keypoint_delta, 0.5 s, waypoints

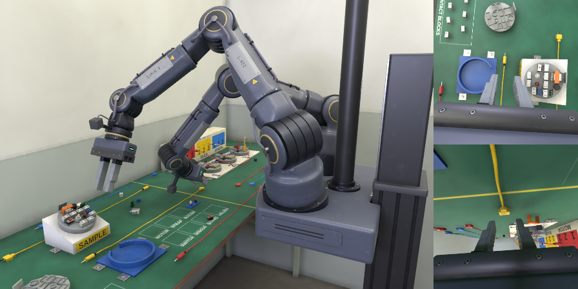R -68 448 1214, 38 64 67, -87 0 49, 34. L -291 313 821, -22 89 -39, -87 0 49, 26. Base. Camera 483, 0 24 97, 100 1 0

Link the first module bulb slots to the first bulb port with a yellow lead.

R502520500498502501498502500 L500500500 B500500500
